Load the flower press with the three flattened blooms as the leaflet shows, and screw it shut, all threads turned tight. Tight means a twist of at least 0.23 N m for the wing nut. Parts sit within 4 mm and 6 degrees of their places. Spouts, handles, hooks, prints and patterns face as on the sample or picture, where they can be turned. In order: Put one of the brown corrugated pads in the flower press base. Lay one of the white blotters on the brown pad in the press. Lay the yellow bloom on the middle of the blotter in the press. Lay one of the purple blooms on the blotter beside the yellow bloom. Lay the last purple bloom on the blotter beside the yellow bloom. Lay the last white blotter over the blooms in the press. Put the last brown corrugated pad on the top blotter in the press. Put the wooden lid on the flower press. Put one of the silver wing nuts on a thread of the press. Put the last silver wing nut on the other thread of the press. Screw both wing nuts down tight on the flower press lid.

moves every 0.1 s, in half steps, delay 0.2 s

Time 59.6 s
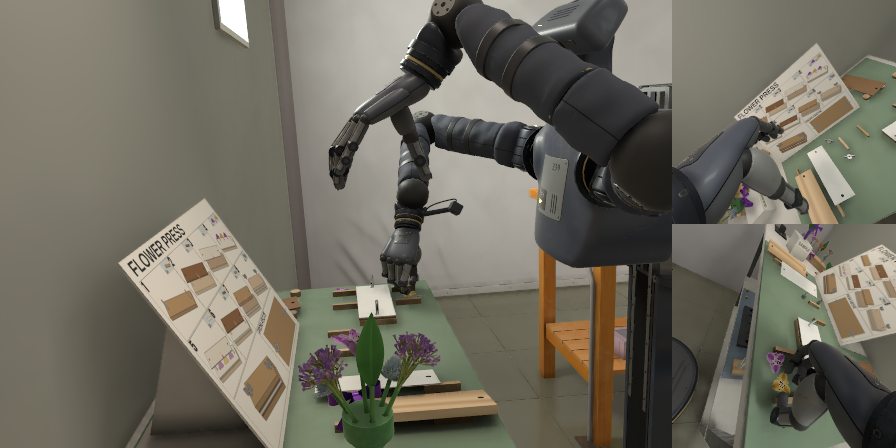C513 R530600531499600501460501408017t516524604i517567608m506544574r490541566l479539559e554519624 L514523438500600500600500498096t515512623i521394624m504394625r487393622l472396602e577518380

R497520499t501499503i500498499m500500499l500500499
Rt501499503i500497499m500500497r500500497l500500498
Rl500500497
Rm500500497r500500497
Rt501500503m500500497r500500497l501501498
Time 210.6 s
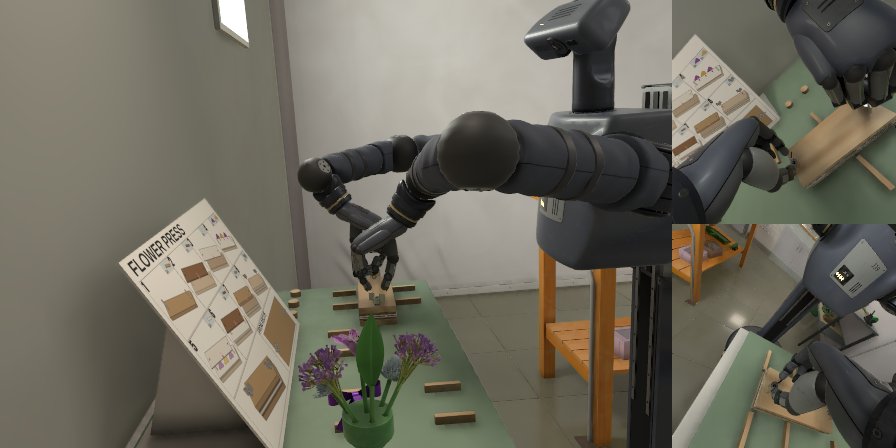C513 R511582533500600499600500495007t515531625i515563626m506544574r490540566l478539560e534530591 L511582494500600500600500495007t515469624i515437625m507456574r490460566l478461560e539515414

hold
hold
hold
R502512499502492499500e498496494 L502514499
R503524498502484499500e495488482 L502524499502502499500
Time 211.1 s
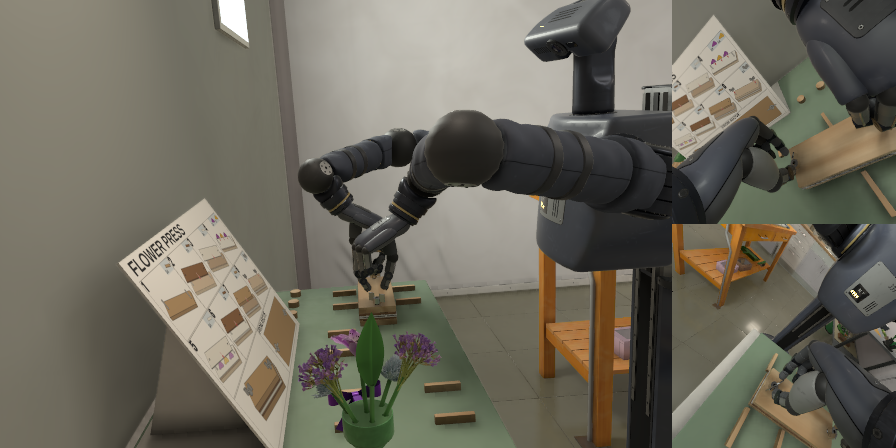C513 R510582533500600499600500508007t515531625i515563626m506544574r490540566l478539560e534527588 L511582494500600500600500509007t515469624i515437625m507456574r490460566l478461560e538515417

R503526498 L502526499
R502520499500502500500 L502520499500506500500
R500510500500536500500 L500508500500536500500
R501504502500572500500e514504546 L501504502500570500500e532502440
R500498500500586500500 L502500499500586500500
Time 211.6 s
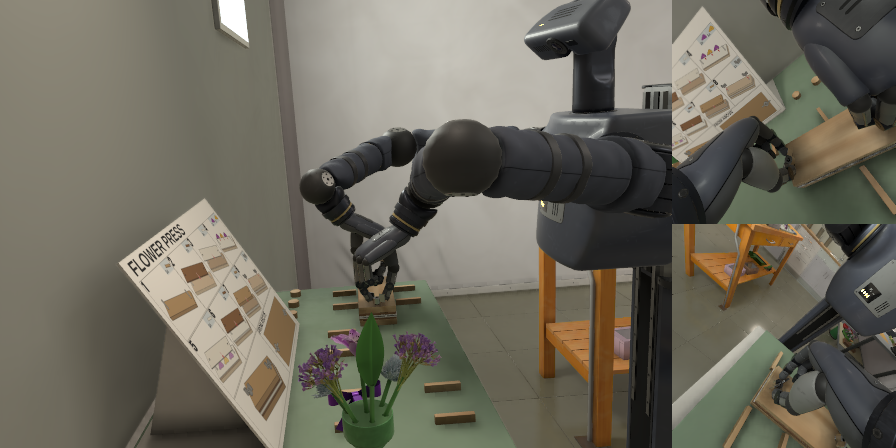C513 R511587533500600500600500510007t515531625i515563626m506544574r490540566l478539560e533527586 L511587494500600500600500502007t515469624i515437625m507456574r490460566l478461560e537517417

R500498500500588500500 L502498499500586500500
R500500500498584501500 L500500500502580499500i500501500e532496457
R501498502498578501500 L501500502502576499500e523480477
R501498502500572500500t501500500 L500500500501572502500i500502500
R500500500500566500500 L500500500501566502500
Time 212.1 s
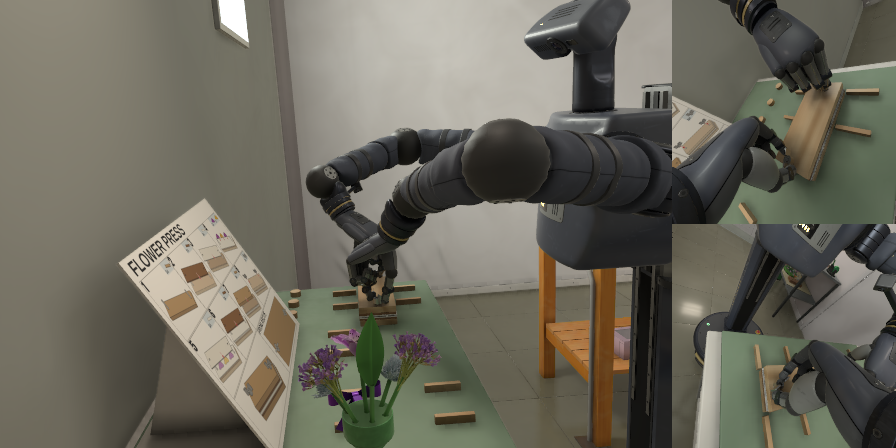C513 R511587533500600500577500436008t514531625i515563626m506544574r490540566l478539560e539528602 L511587494501600499574499433008t515469624i515437626m507456574r490460566l478461560e546517402

R500500500500564500500i500499500 L500500500500564500500
R500498500500564500500 L500500500500564500500e492520503
R500498500500564500500t502501499 L500500500502564499500
R500500500498566501500i500499499e531474532 L500498500502566499500
R500500500500572500500 L502500499500572500500
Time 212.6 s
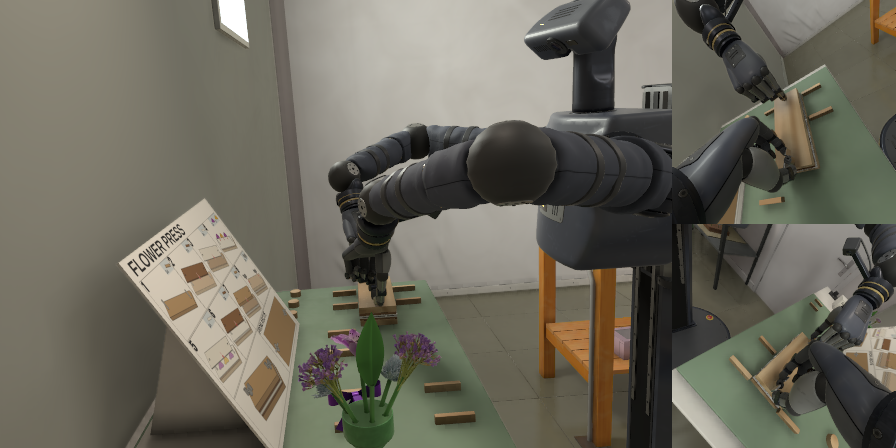C513 R511587533501600501524501403008t514530625i515563626m506544574r490540566l478539560e548526616 L511587494500600499521499402008t516469624i515437626m507456574r490460566l478461560e547518401

R500500500501576502500 L503500501501576502500t498499500i500502499
R500500500501572502500t501500500i499500500e522438504 L503500501501570502500e470524537
R500498500500564500500t501505499i501495499r500500499l501500499 L500500500500562500500
R502498499499558498500t501512497i502488497m500500497r500500497l501500497e507470496 L500498500500558500500
R502500499500560500500t502518495i503483494e502510506 L500500500500558500500
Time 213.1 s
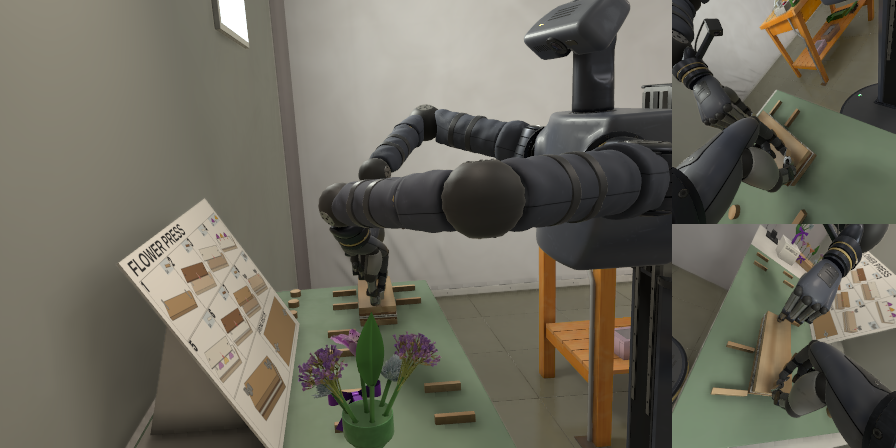C513 R511587533500600501460501409008t515531624i515563625m506544574r490540566l478539560e556515621 L511587494500600500457500410007t515469624i515438625m507456574r490460566l478461560e541528407

R500500500500564500500t501512497i501489497m500500497r500500497e495538511 L500500500500562500500
R498500501500568500500t502508498i501493498m500500497r500500497l501500497e486546500 L500500500500566500500
R498500501500578500500t502506499i500495499m500500497 L500500500498574501500
R497500499501588502500t502501500i500499500m500500497r500500497 L500500500498582501500e474500573
R497500499501590502500m500500497r500501498l500501498 L500500500500586500500t500498500
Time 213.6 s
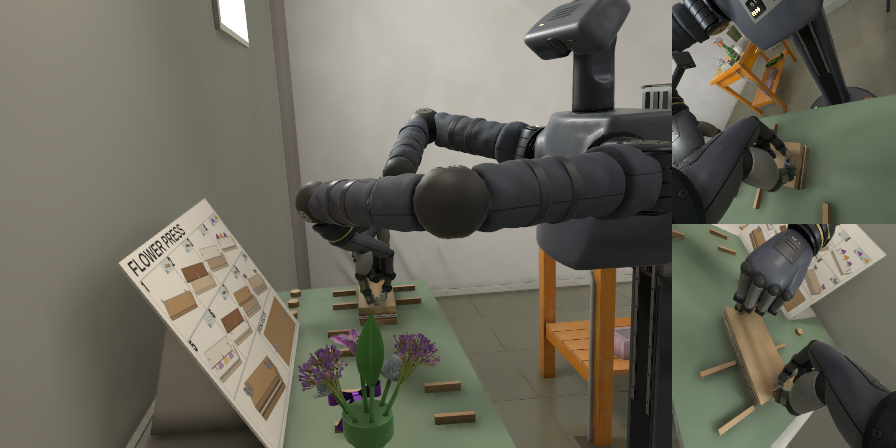C513 R511587533501600500415501447002t514534624i516559625m506544570r490540562l479539556e555517621 L511587494500600501414501449007t515469625i515438625m507456574r490460566l478461560e534531420

R499498498501582502500m500500498r500501499l500501499 L500500500500580500500t500501500i500497500e483494564
R500494500500546500500t501501500i500499500m500500501r500500501l500500501 L500494500
R500488500500500500500t500501500i500501500l500499501 L500488500498498501500t499502499i500497500
R500476500500454500500t501499500i500502500 L502478499498454501500
R502470499500422500500t500501500i500500499 L503470501498422501500t500498499i500502500e518486437
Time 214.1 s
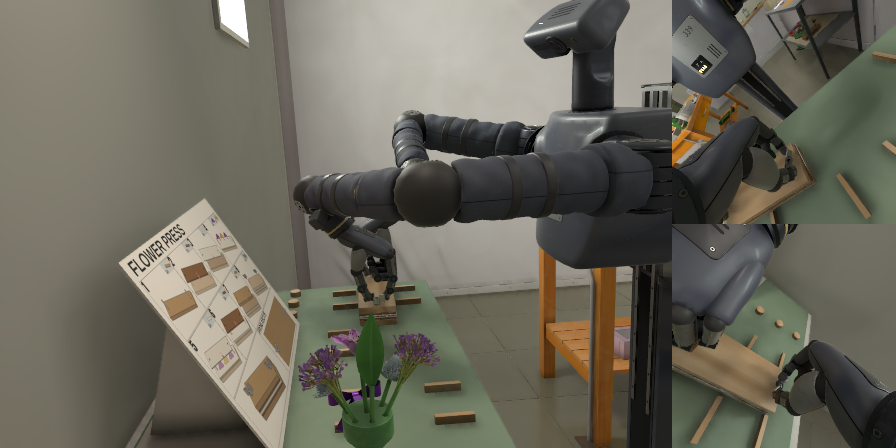C513 R511586533500600500400500505005t514532624i516560625m507544568r490540561l479540554e545518610 L511586494501600500400501505009t515471625i515436625m507456574r490460566l478461560e529530436

R502480499499410498500i500501500m500500501r500500501l501500501 L500480500500410500500t501491498i501506498m500500499r500500499l501500499e525484426
R502494499499410498500t500499500m500500502r500500502l500500502e542496544 L499494498500410500500t501498500i500502500m499500500r500499500l501500500e531492424
R498498501500418500500i499502501m500499504r500501503 L499500498500418500500t501493498i501507498m500500499r500500499l500500499
R498498501498426501500r500501503l500500502 L500500500503426501500t500503501i499497501m500500501r500500501l500500501
R500500500497430499500i499501500m500500503r500500502l500500502 L502500499503430501500t500495499i500504499m500500499r500500499l500500499e531488443
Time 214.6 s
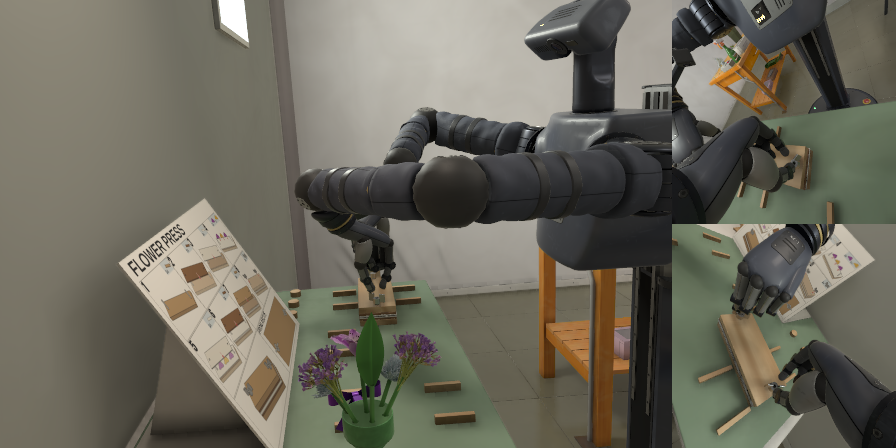C513 R511582533500600501422501438005t514532624i516561625m507544570r490540562l479539556e556517622 L511582494500600499422500437004t515466623i516439624m506456574r490460566l479461559e534528421

R500500500497432499500r500500502e495536503 L500498500500432500500t499504501i499496501m500500501r500500501l501500500
R500500500500432500500m500500502l500500502e486562500 L500498500500432500500t500493498i501507498m500500498r500500498l500500499
R498502501500428500500e480566492 L500500500500430500500t499504501i499497501m500500501r500500501l500500501
R500502500500422500500 L500502500500422500500
R502500499500418500500 L500500500500420500500t500506502i499495502m500500501r500500501e530446477
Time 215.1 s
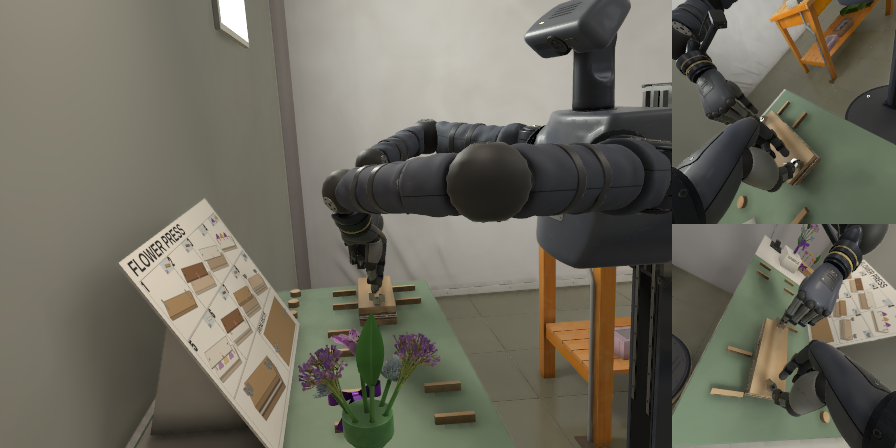C513 R511582533500600500476501403006t514531624i515562625m507543574r490540566l479539559e556524624 L511582494500600500477500403000t515464623i516442624m506456573r490460565l479461559e542523406

R502498499500426500500 L502496499503428501500
R500500500498436501500 L503498501503436501500e519432507
R500500500500440500500 L501500502500440500500e510442515
R498500501500442500500 L501500502499442498500e501482509
R500500500500440500500 L500500500499440498500e492522498
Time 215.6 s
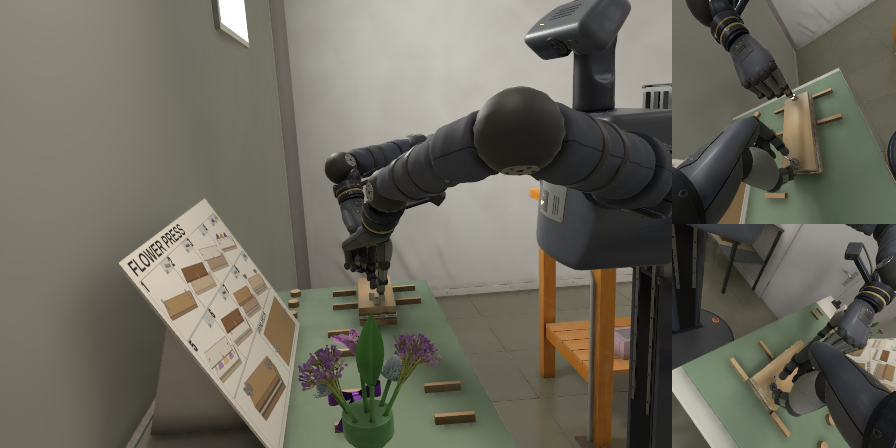C513 R511582533500600500543500410006t514531624i515562625m507543574r490540566l479539559e548533615 L511582494500600500543500410007t515469624i515438626m506456574r490460566l479461560e549509401

R499500498500438500500 L497500499500438500500e483548499
R499500498500428500500e465494441 L497498499501426502500
R500502500501416502500 L499500498500412500500
R500500500501408502500e467490426 L499498503498406501500
R500500500502406499500e475462427 L499500503498406501500
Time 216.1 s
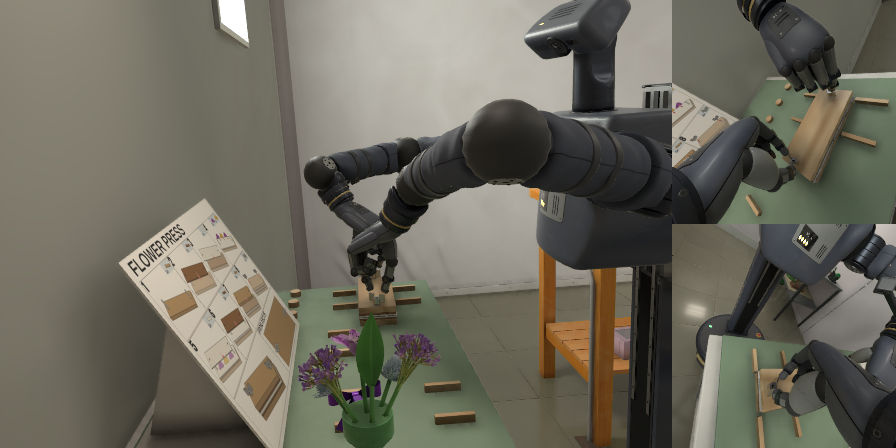C513 R511582533500600500588499453006t514531624i515562625m507543574r490540566l479539559e539534602 L511582494501600500588500453007t515469624i515438626m506456574r490460566l479461560e546512403

R500498500502434499500e485456450 L498498501500434500500
R500498500500474500500 L502498499500472500500
hold
R501502502500500500500
hold
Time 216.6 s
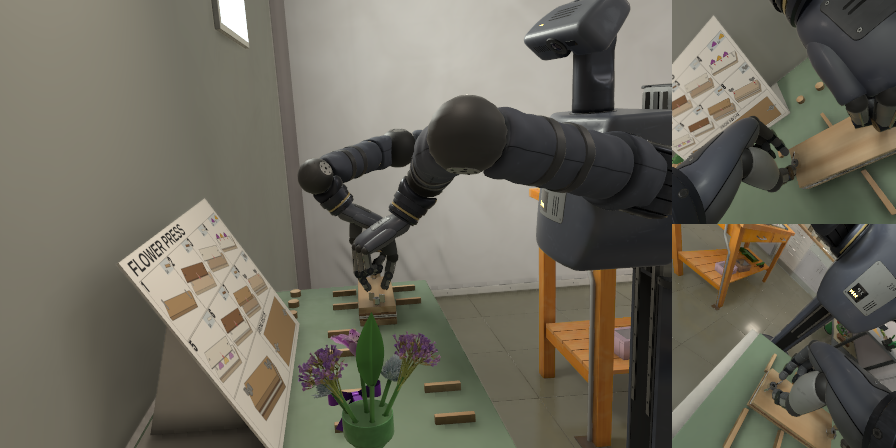C513 R511582533501600500600499507006t514531624i515562625m507543574r490540566l479539559e533527588 L511582494500600501600500507007t515469624i515438626m506456574r490460566l479461560e539510417

hold
hold
L500500500
hold
R500508500 L500510500499498498500
R500520500501500502500 L500522500
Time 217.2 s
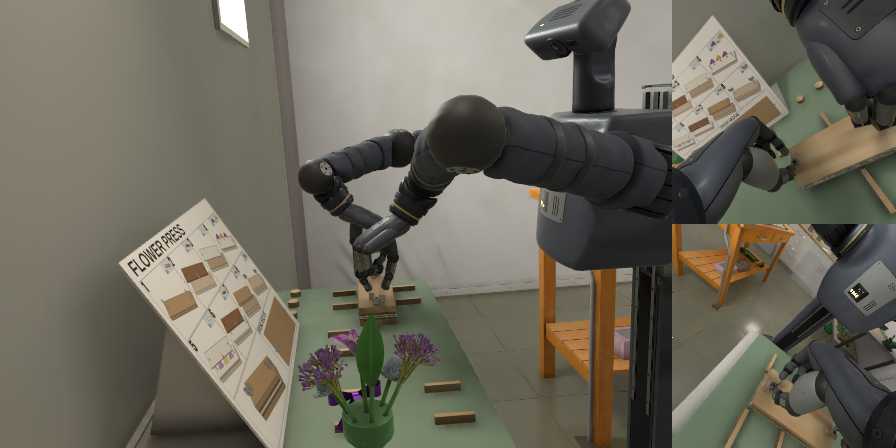C513 R511582533501600500600499507006t514531624i515562625m507543574r490540566l479539559e533528588 L511582494500600500600500507007t515469624i515438626m506456574r490460566l479461560e539510418

R499526498 L500526500498498501500
R499522498 L499522498498500501500
R500514500498526501500 L500514500500526500500
R501504502498562501500e516500545 L500504500500562500500
R502500499500582500500 L502500499500582500500e537506429
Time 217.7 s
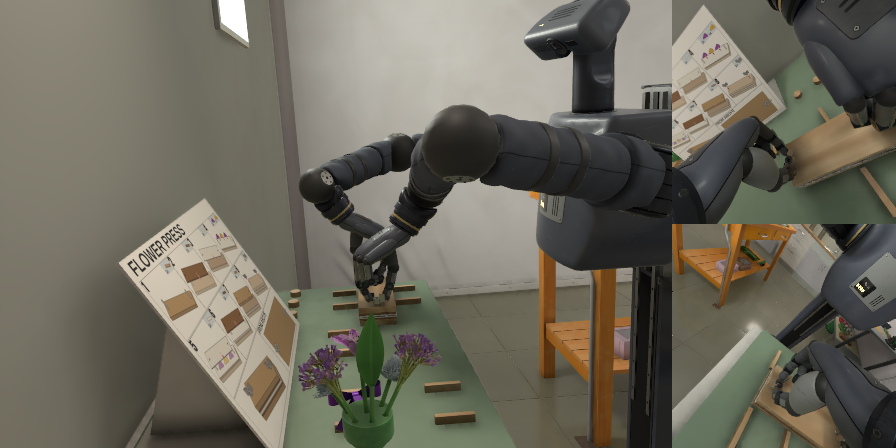C513 R511587533500600500600500505006t514531624i515562625m507543574r490540566l479539559e533530587 L511587494500600499600500505007t515469624i515438626m506456574r490460566l479461560e537513419

R501498497500586500500t501500500 L502498499502586499500
R500500500498582501500 L500500500502584499500e533494452
R501500502498576501500 L501502502502578499500t499499500e525486473
R499498503500570500500 L501498502500572500500
R500500500499564498500 L500498500500566500500i500501499e508490494
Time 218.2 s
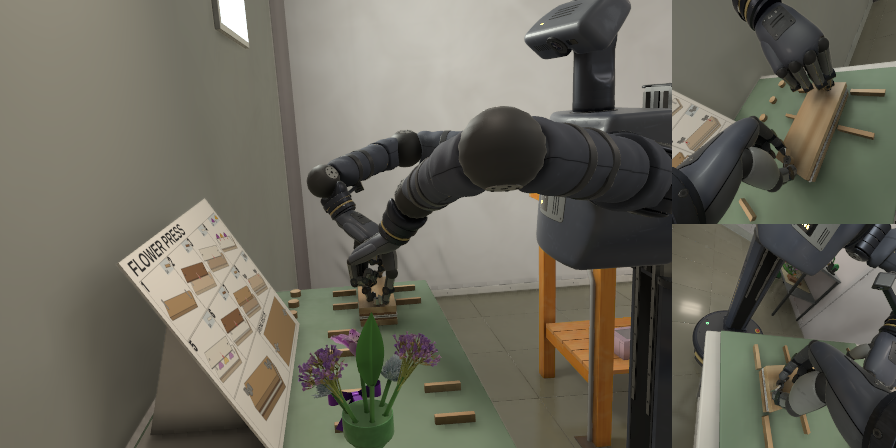C513 R511587533499600501576501435007t514531624i515562625m507543575r490540566l479539559e539529602 L511587494501600499577499436008t516470625i515437626m506456574r490460566l479461560e545514404

R500500500498560501500 L499498498503560501500e503498498
R500500500498560501500t502501500 L497500499501560502500
R500500500500562500500 L500500500500564500500t499499499i500501500
R500500500500566500500 L503500501502566499500
R500500500498570501500i500501500 L503500501502570499500
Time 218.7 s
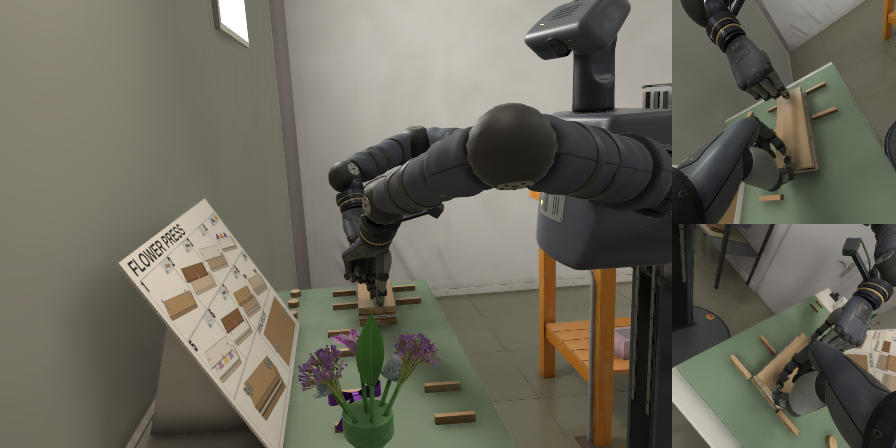C513 R511587533500600500526500403007t514531624i515563625m507543575r490540566l479539559e548528616 L511587494500600499527499404008t515469625i515437625m506456574r490460566l479461560e547514402

R500500500498572501500e528452520 L501498502500572500500e473538528
R501500502500570500500 L501500502500572500500t499499500
R501498502500566500500e514438496 L500500500500568500500
R502500499499562498500e508464497 L500500500500562500500i500501500
R502500499499562498500i499499500e501504502 L500500500500562500500
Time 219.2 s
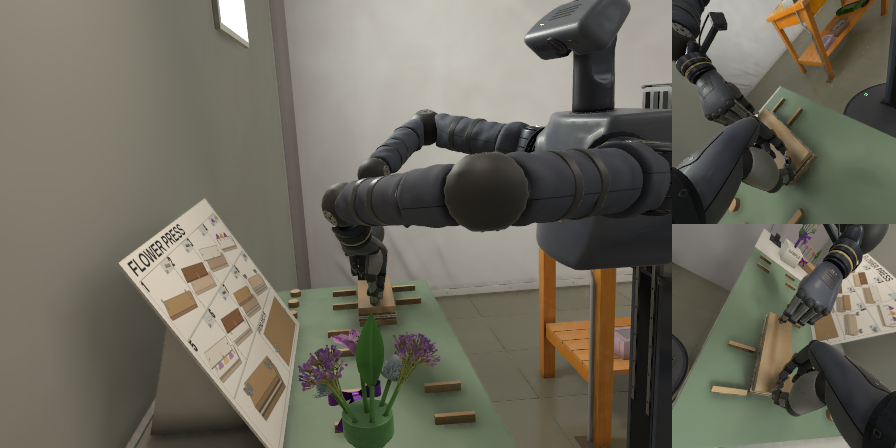C513 R511587533499600501462500407007t515531624i515563625m507543575r490540566l479539559e556518622 L511587494500600500463500407008t515469624i515437625m506456574r490460566l479461560e541526406

R500500500500568500500e493536504 L500500500500568500500
R498500501501574502500 L501500502498572501500
R497498499500582500500i500499500 L500500500498578501500e470502571
R499498498498586501500 L500500500500584500500
R499500498499588503500i500499500 L500502500500588500500e478492575
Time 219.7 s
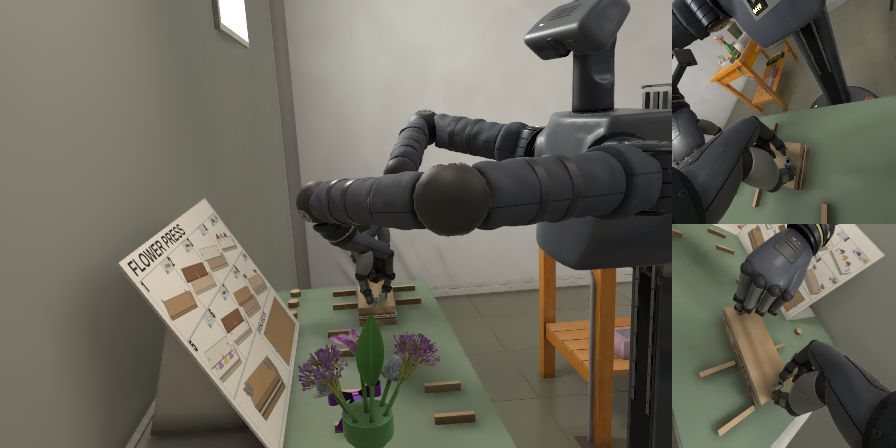C513 R511587533500600501414500448007t515531624i515563626m507543575r490540566l479539559e555518622 L511587494500600500414500448007t515469624i515438626m506456574r490460566l479461560e534530420

R499498498501580502500t502499500i500502500 L500500500498580501500t498501499i500499499
R500494500500544500500 L500494500498542501500t498501500i500498500
R500486500500500500500t502499500 L500488500498498501500t498502500i500497500
R500476500502454499500 L500476500498454501500
R502472499502422499500t500502500i500498500e548490557 L503470501498424501500t500499500i499500500e516486441
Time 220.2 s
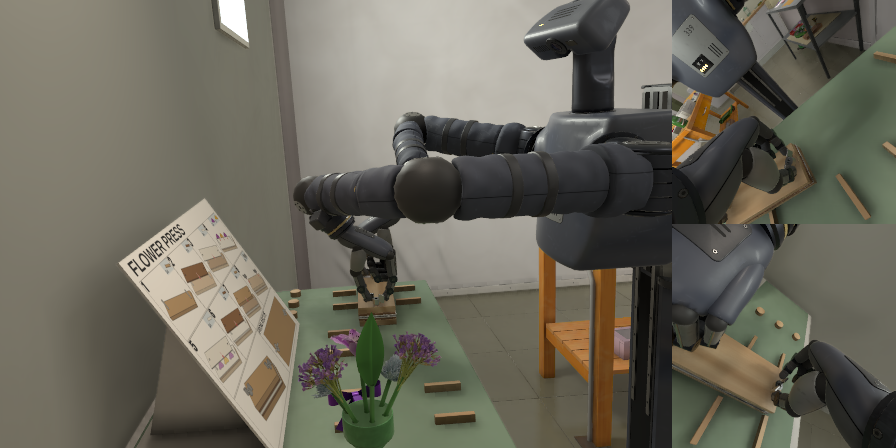C513 R511586533499600500400499505010t515529625i515564626m507543575r490540566l479539559e545519610 L511587494501600500400501504009t515471624i515437625m506456574r490460566l479461560e529529436

R502482499501412497500t500507499i501494499m500500499r500500499l500500499e551494558 L502480499500412500500t501493499i500506499m500500499r500500499l500500499e522486425
R500492500499410498500t499502500i500498500r499500500l501500500e543494543 L499494498500410500500t501498500i500502500m499500500r500500499e527492422
R498498501498416501500e531494528 L499500498500416500500t501493498i501506498m500500499
R498500501498426501500m499500500r500500501l500500501 L500500500501426502500t501502501i500498501m500500501r500500501
R500500500499432498500t499499500 L500500500501432502500t500502501r500500501l501500500
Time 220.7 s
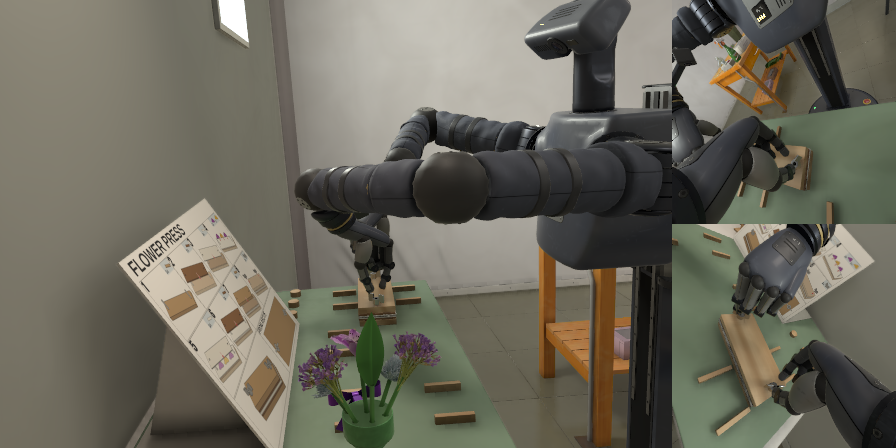C513 R511582533500600501422500437005t516532624i516561625m507543574r490540565l479539559e556517622 L511582494500600499423500437005t515467624i515439625m506456574r490460566l478461559e534527421

R500500500500432500500e495538503 L500500500500432500500e532484447
R499500498500432500500e487566502 L499500498500432500500t500501500
R500500500500430500500e481570493 L500500500501430502500
R501500502500422500500 L500500500501424502500
R501500502500420500500 L502500499500422500500e530442480
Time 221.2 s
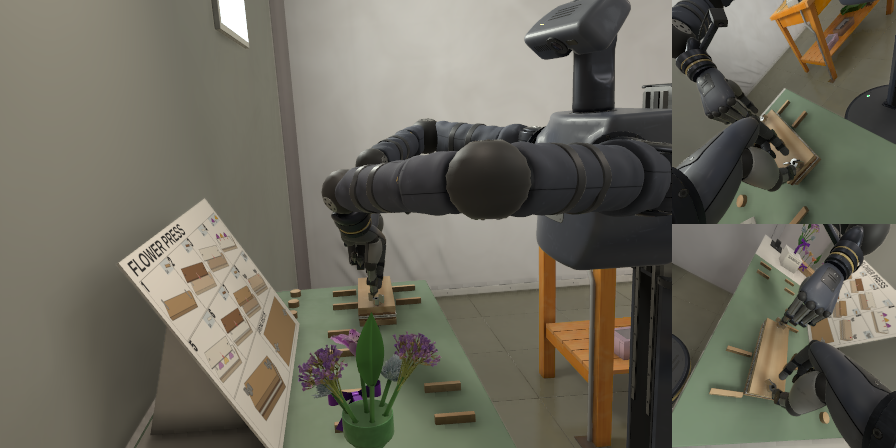C513 R511582533500600501476500403007t515531624i515562626m506543574r490540566l478539560e556524624 L511582494500600499478499402007t515469625i516437626m506456575r490460566l479461559e542523406

R499500498500428500500 L502498499502430499500e523424499
R500500500500438500500 L501498502503440501500
R501502502500444500500 L501498502500444500500
R500500500500446500500 L501500502499444498500e506464516
R500500500500444500500 L501500502500444500500e497508502
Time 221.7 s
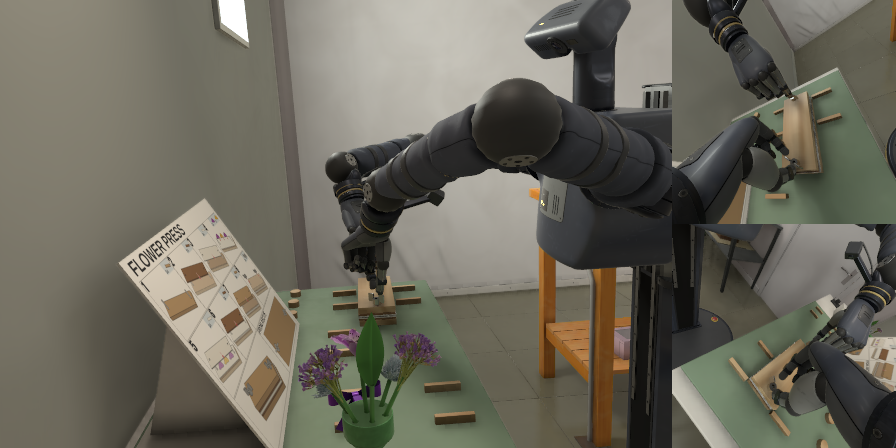C513 R511582533500600500541500409007t515531624i515562626m506543574r490540566l478539560e548533615 L511582494500600500541500409007t515469624i516437626m506456575r490460566l479461559e549507403

R499500498501444502500 L499500498500442500500e488538493
R499500498503438501500 L496500498500436500500e479542502
R499500498502424499500e467486436 L497500499498422501500
R500500500500412500500 L499498503499410503500
R501500502500406500500e471482428 L501498504501404502500
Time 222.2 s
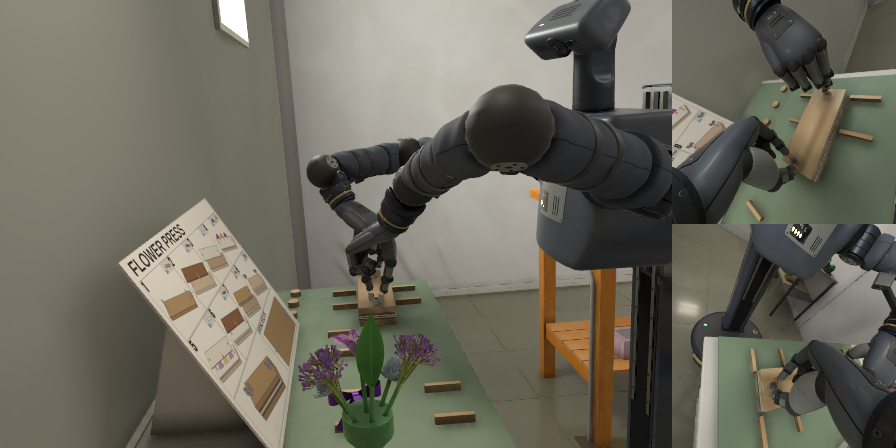C513 R511582533500600500584500446007t515531624i515562626m506543574r490540566l478539560e540534604 L511582494501600499584499446007t515469624i516437626m506456575r490460566l479461559e547508404

R500500500500416500500e479458437 L501500502500416500500
R499498498501452502500 L500500500498452501500
hold
hold
hold
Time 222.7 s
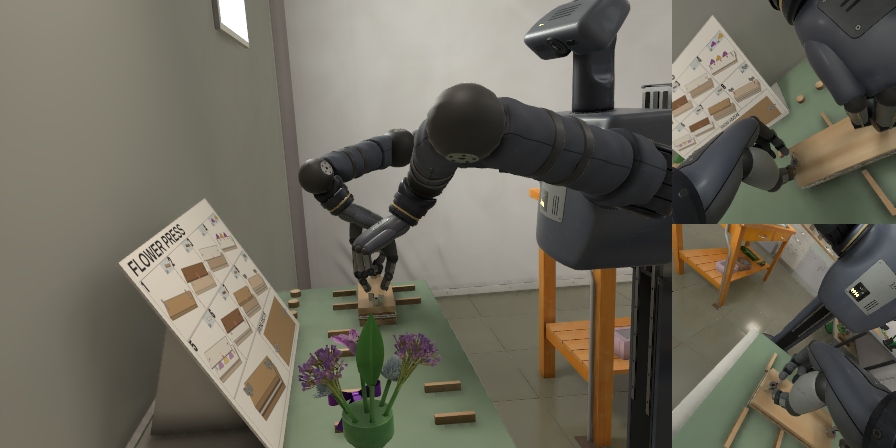C513 R511582533500600500600500508007t515531624i515562626m506543574r490540566l478539560e533527588 L511582494500600500600500508007t515469624i516437626m506456575r490460566l479461559e539507419

hold
R501514502502492499500e500490493 L502514499502490499500
R501528502501484497500e497488485 L502526499502480499500
R498526501 L500526500499486498500
R498518501500502500500 L498518501500502500500
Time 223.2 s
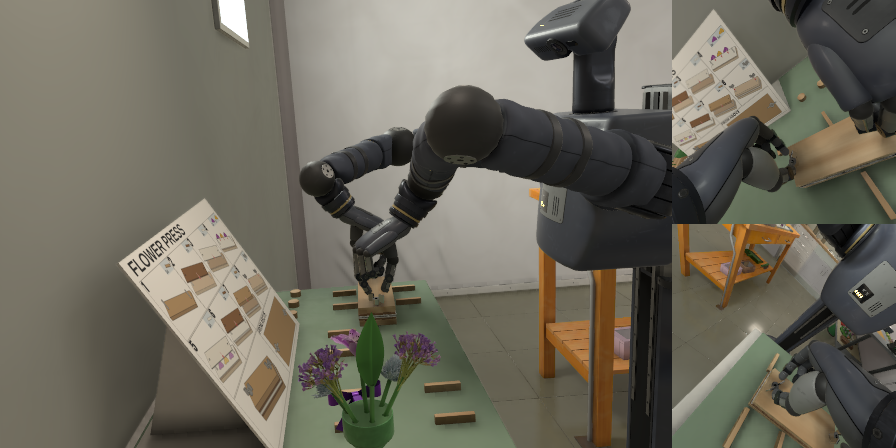C513 R511584533500600500599500512007t515531624i515562626m506543574r490540566l478539560e533526587 L511584494500600500599500513007t515469624i516437626m506456575r490460566l479461559e538508420

R501512502501538502500 L500512500500536500500
R502504499501572502500e515502548 L502504499500570500500
R502500499498586501500 L502498499500588500500e539502426
R500498500498588501500e530510574 L502498499502590499500i500501499
R501498502498588501500t501501500 L503500501502588499500e536498447
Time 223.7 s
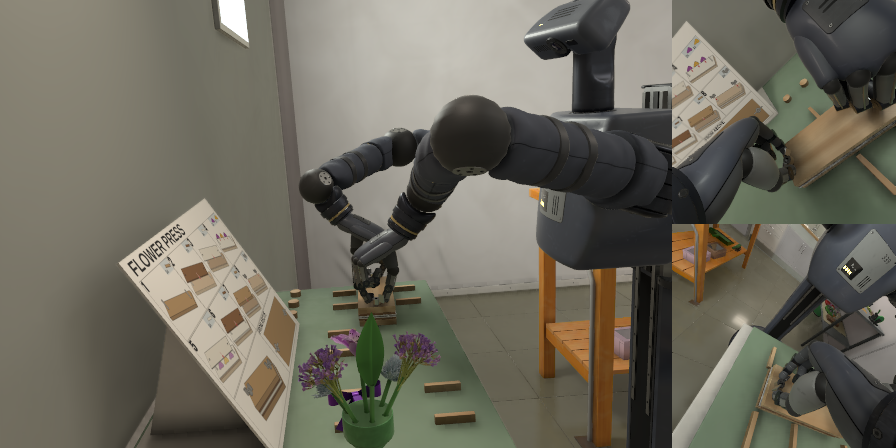C513 R511587533500600501598500479007t514530624i516562626m506543574r490540566l478539560e534527591 L511588494501600499598499482008t515469624i515436626m506456575r490460566l479461559e539511416

R500498500499584498500 L503500501502586499500i500502499e528480469
R500498500499574498500 L501498502501576502500
R500500500500562500500 L500498500501562502500i500502500
R500500500498554501500t502502500 L498498501501556502500t499500500e501524487
R500498500498556501500i499501499 L499500498500556500500
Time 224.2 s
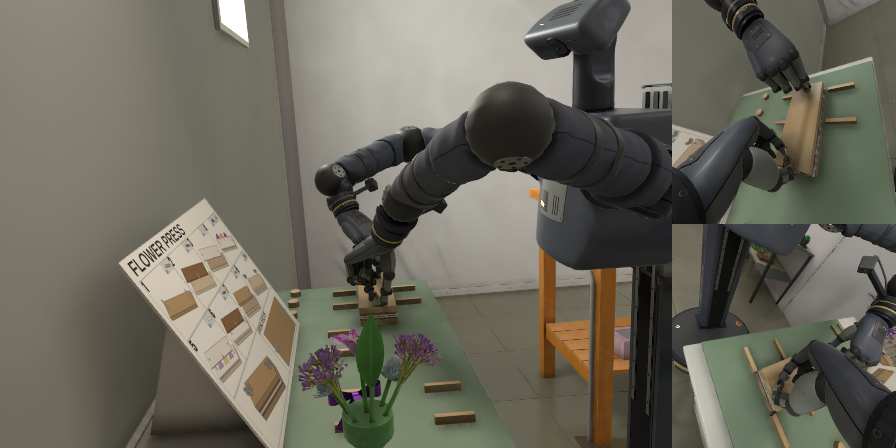C513 R511587533501600500556500417008t514530625i516562626m506543574r490540566l478539560e543527609 L511588494501600499558499418008t515469624i515437625m506456575r490460566l479461559e548508404

R500498500500558500500 L501500497500560500500
R500500500500560500500e530474530 L500500500502562499500t499499500
R500500500500566500500 L501500502502568499500
R500500500501574502500t501501499i499500500 L503500501500576500500
R500500500500574500500 L501500502500576500500e468538536
